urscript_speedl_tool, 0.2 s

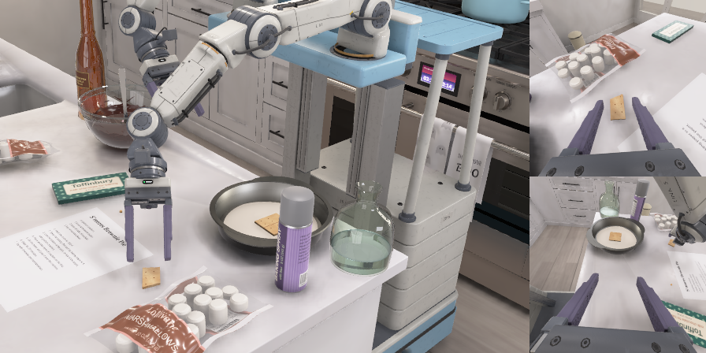R -146 591 1411, 49 64 -59, -77 0 -64, 70. L -168 695 1021, 11 64 -76, -99 0 -14, 53. Camera 738, 2 46 89, 100 -5 0

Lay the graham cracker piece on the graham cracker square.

speedl(in_tool([0.000, 0.000, 0.000, 0.00, 0.00, 0.00]), a=5) # right
rq_move(31) # right
speedl(in_tool([-0.038, -0.004, 0.065, 0.00, 0.00, 0.00]), a=5) # left
rq_move(88) # left
